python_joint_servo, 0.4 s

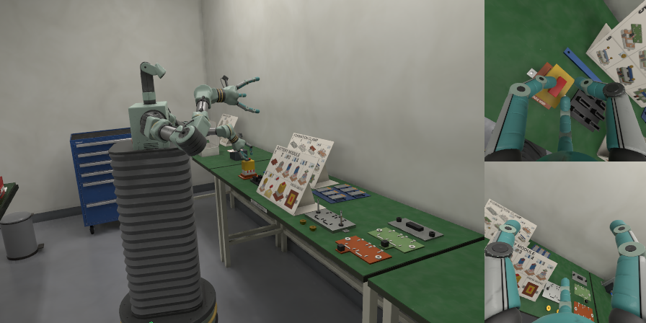R joints 72 66 -34 140 -154 78 -59, 505 -242 1387, 94 32 -7, 33 -94 3, 142, tips 0 -82 147, 71 41 147, -71 41 147. L joints 43 57 -50 103 59 -89 -114, 578 422 948, 56 25 -79, 82 -10 56, 34, tips 0 25 146, 22 -12 147, -21 -12 147. Torso joints 456. Base. Camera 197 -1923 1504, 14 96 -24, 99 -16 -6
right.servo_j([1.263, 1.148, -0.602, 2.450, -2.696, 1.364, -1.032])
right.gripper.move(0.142)
right.move_thumb(0.000, -0.082, 0.147)
right.move_index(0.071, 0.041, 0.147)
right.move_middle(-0.071, 0.041, 0.147)
left.servo_j([0.746, 0.993, -0.881, 1.805, 1.024, -1.558, -1.994])
left.gripper.move(0.034)
left.move_thumb(0.000, 0.025, 0.146)
left.move_index(0.022, -0.012, 0.147)
left.move_middle(-0.021, -0.012, 0.147)
torso.move(0.456)
base.move(0.000, 0.000, 0.000)

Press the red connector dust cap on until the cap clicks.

left.servo_j([0.695, 1.033, -0.820, 1.808, 1.020, -1.435, -1.896])
left.gripper.move(0.033)
left.move_thumb(0.000, 0.026, 0.146)
left.move_index(0.021, -0.012, 0.147)
left.move_middle(-0.021, -0.012, 0.146)
